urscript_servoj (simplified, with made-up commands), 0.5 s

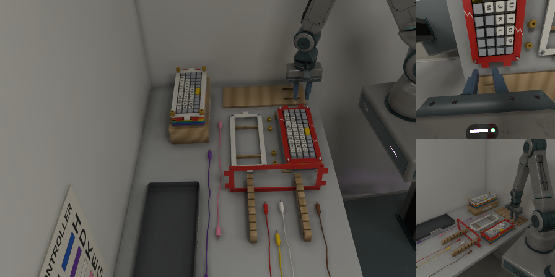R joints 35 27 0 137 -1 16 64, 341 -194 77, 0 0 -100, 99 -14 0, 28. Torso joints 552. Base. Camera 739 930 980, -4 -73 -68, -99 12 -7
servoj([0.6037, 0.4681, 0.0009, 2.3845, -0.0125, 0.2854, 1.1232])
rq_move(191)
set_torso([0.552])
set_base([0.000, 0.000, 0.0000])

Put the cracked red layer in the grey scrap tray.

servoj([0.6009, 0.4961, -0.0030, 2.3853, -0.0132, 0.2595, 1.1235])
set_base([0.000, 0.000, 0.0003])
